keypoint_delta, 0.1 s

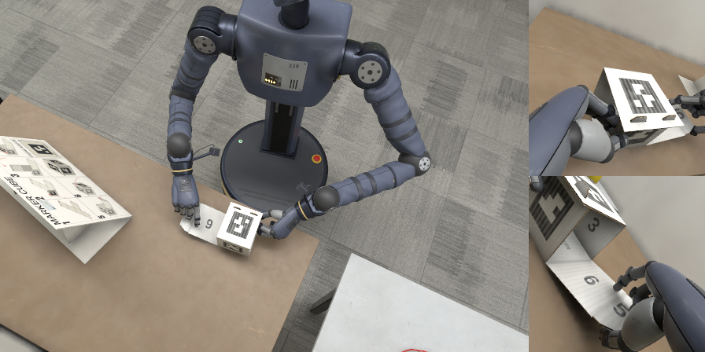R -177 1160 379, -5 94 -35, 26 -32 -91, 33, tips 15 16 124, 21 86 126, 6 41 64, -10 38 59, -21 38 54. L 18 1133 353, -80 51 31, 32 -7 94, 0, tips 15 -39 124, 24 -49 125, 6 -51 125, -10 -43 55, -22 -42 50. Base. Camera 1196, 3 91 40, 100 -4 0

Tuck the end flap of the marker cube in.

R516502486472497520472512525t500501499i500500500m500500500r500500500l501500500 L496502501504507499504507499t507462478i494519490m497521486r500500500l501500500 B500500500
